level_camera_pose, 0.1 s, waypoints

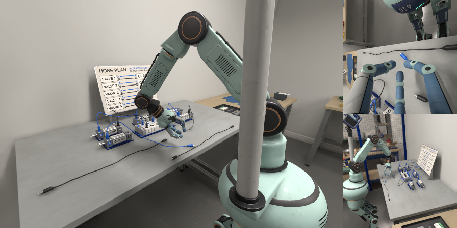R 59 384 746, 70 70 9, -70 71 -5, 21, tips 0 -19 146, 16 9 147, -16 10 147. Base. Camera 1321, 1 36 93, 100 -3 0
R515596437570570509430571495021t500500500i500500500m500500500 B500500500

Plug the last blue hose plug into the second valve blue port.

R515604437571570508431572492021i500499500m499500500 B500501500
